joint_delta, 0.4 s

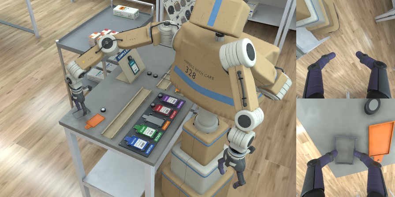R joints 80 43 -126 38 -54 26 11, 420 -551 26, 0 0 -100, 7 100 0, 41, tips 0 -29 146, 0 28 146. L joints 139 -17 146 126 36 19 73, 324 332 226, 0 0 -100, 22 98 0, 53, tips 0 35 146, 0 -35 147. Torso joints 621. Base. Camera 990 603 1204, -51 -55 -66, -73 69 0

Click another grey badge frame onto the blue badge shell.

R576544514581436462491485t500516495i500477492 L500500500500500500500499t500500500i500499500 B500500500
